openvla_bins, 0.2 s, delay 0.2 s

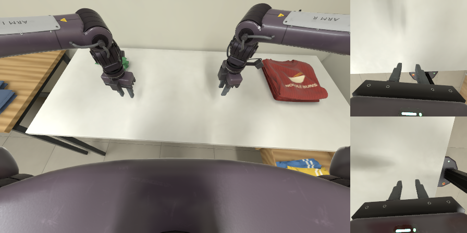R 221 -126 607, 0 47 88, 8 88 -47, 36. L -219 -102 593, 0 47 88, 98 16 -9, 37. Base. Head 0 62. Camera 1482, 0 -47 -89

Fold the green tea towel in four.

128 128 128 128 128 128 83 128 128 128 128 128 128 85 131 143 133 128 128
